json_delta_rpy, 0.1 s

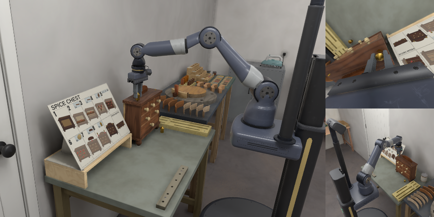R 653 168 282, 1 0 -100, 17 98 0, 23. Base. Camera 75 1302 685, 34 -88 -35, -92 -38 5

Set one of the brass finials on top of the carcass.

{"arm": {"position": {"x": 0.6, "y": 0.2, "z": -2.4}, "grip": 0.12}}
